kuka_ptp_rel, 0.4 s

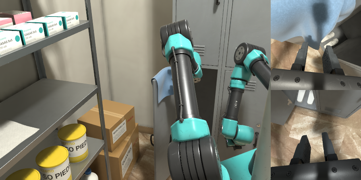R joints 18 69 131 17 -68 -18, 433 -336 592, 58 -22 -79, -35 -94 0, 28. L joints -33 63 90 -91 37 111, 733 -173 896, 64 5 -77, 8 -100 0, 34. Camera -443 561 1515, 83 -33 -44, -39 -92 -5

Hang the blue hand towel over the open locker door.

L: PTP_REL {A1 0.62, A2 -10.57, A3 12.46, A4 1.23, A5 -2.96, A6 -2.48}
